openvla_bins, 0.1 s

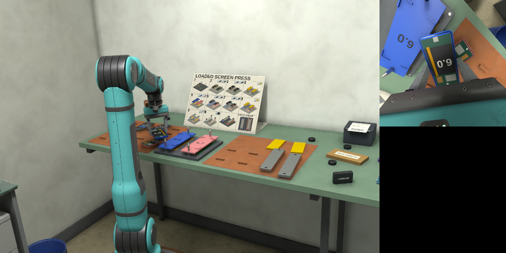R -152 22 1904, 7 95 32, -95 16 -28, 67. Base. Camera 683, -7 -95 -32

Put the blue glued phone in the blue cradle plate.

134 128 125 129 141 133 144 128 128 128
